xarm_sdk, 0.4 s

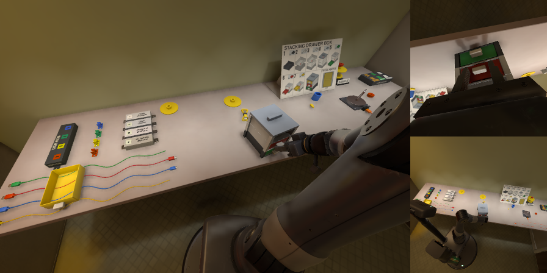R 432 -128 82, 51 30 -81, -51 86 0, 45. Base. Camera 17 160 613, 64 6 -77, 9 -100 0
arm.set_servo_cartesian([432.3, -127.9, 82.4, 179.7, 36.2, -149.5])
arm.set_gripper_position(347)
base.move(0.0, 0.0, 0.0)

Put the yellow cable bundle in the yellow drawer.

arm.set_servo_cartesian([412.4, -137.6, 160.2, 179.7, 36.2, -149.5])
arm.set_gripper_position(463)
base.move(0.1, -0.1, 0.0)
